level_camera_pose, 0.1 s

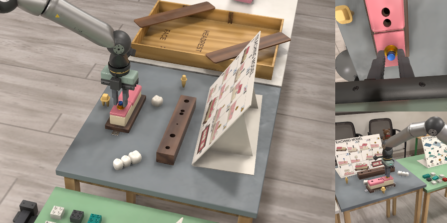R -124 1108 1458, 0 100 0, 96 0 -30, 21. Base. Camera 1979, 2 62 79, 100 -3 0
R469777614500600500596500470021 B500500500

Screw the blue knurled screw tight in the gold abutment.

R469777614500600500599500517021
